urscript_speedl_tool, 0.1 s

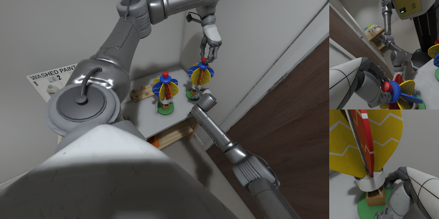R 227 569 548, -36 73 57, 84 -1 54, 70, tips 12 10 134, 26 95 136, 10 97 135, -11 44 70. L 219 320 573, 0 100 0, -45 0 89, 23, tips 15 -31 134, 26 -71 136, 7 -70 135, -11 -47 60. Base. Head 43 54. Camera 1361, 0 81 59, 100 0 0

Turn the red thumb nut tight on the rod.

speedl(in_tool([0.000, 0.000, 0.000, 0.00, 0.00, 0.00]), a=5) # right
rq_move(79) # right
set_thumb([0.000, 0.000, 0.000]) # right
set_index([0.000, 0.000, 0.000]) # right
set_middle([0.000, 0.000, 0.000]) # right
set_ring([0.000, 0.000, 0.000]) # right
speedl(in_tool([0.007, -0.001, -0.002, -0.01, 0.01, -2.12]), a=5) # left
rq_move(184) # left
set_thumb([-0.005, 0.017, 0.000]) # left
set_index([-0.002, -0.025, 0.000]) # left
set_middle([0.000, -0.019, 0.000]) # left
set_ring([0.000, 0.000, 0.000]) # left
set_base([0.000, 0.000, 0.00])
set_head([0.00, 0.00])
